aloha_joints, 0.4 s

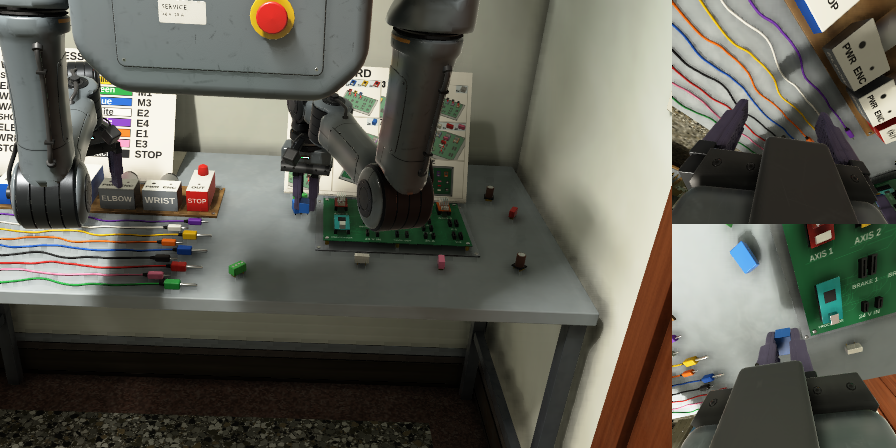R joints -1 -2 -19 99 -12 -99 39, 400 -95 79, 0 0 -100, -15 -99 0, 19. L joints -7 0 10 110 7 -103 23, 380 320 102, 0 0 -100, 64 -77 0, 94. Torso joints 519. Base. Camera -847 -104 696, 88 -4 -47, -1 -100 5
[-0.126, 0.004, 0.168, 1.918, 0.126, -1.797, 0.403, 1.00, -0.018, -0.029, -0.330, 1.733, -0.204, -1.724, 0.677, 0.20, 0.519, 0.000, 0.000, 0.000]

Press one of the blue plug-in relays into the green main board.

[-0.126, 0.005, 0.168, 1.917, 0.126, -1.797, 0.404, 1.00, 0.004, -0.041, -0.063, 1.710, -0.265, -1.715, 0.372, 0.12, 0.519, 0.000, 0.000, 0.000]
